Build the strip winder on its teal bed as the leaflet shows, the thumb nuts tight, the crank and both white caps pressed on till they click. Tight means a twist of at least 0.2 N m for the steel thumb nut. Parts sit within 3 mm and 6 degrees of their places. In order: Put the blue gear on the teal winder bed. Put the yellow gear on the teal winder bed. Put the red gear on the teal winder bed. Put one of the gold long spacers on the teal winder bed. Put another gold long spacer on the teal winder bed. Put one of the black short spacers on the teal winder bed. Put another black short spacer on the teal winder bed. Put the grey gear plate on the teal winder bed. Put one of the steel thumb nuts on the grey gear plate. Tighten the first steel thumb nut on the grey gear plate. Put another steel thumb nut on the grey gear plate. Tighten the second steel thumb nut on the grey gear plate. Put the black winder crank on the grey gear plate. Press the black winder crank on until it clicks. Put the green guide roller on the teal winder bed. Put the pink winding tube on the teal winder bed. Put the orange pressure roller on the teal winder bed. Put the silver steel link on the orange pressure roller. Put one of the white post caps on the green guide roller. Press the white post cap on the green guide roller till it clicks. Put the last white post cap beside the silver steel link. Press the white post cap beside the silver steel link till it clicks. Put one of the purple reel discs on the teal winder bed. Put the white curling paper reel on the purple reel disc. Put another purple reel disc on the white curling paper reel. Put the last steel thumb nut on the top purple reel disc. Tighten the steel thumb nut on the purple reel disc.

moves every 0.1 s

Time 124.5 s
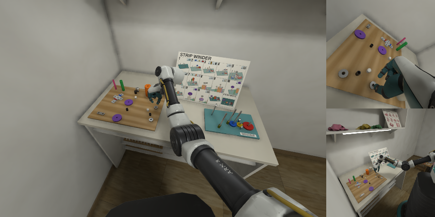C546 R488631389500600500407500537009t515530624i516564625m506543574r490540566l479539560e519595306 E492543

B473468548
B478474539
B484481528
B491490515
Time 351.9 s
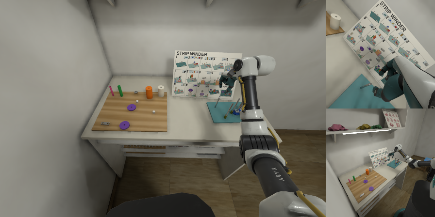C546 R580608392500600505475495597020t515523624i516572626m506544574r490541566l479539559e575600299 E492543

R447501509501499504500
R447501509501498504500
R446502509500498504500
R447502510500499504500
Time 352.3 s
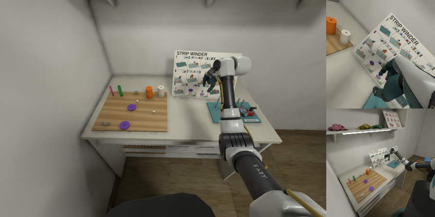C546 R559609396494600506473493596020t515523624i516572626m506544574r490541566l479539559e560602303 E492543

R447501510501499504500
R447501509501499504500
R447502509501499504500
R447502510501498504500
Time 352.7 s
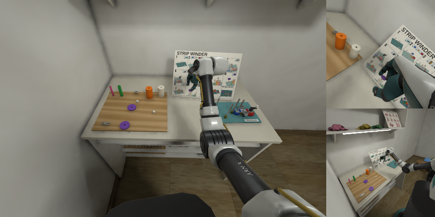C546 R536610401488599506472491596020t515523624i516572626m506544574r490541566l479539559e544602305 E492543

R447501509501498504500
R447502509500499504500
R447501509500499504500
R447501510501499504500
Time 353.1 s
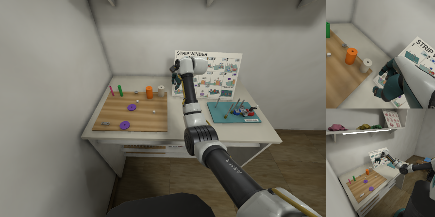C546 R515612405482598506471489595020t515523624i516572626m506544574r490541566l479539559e530598306 E492543

R447501510501499504500
R447502509501499504500
R451501508501498503500
R468500505501499502500
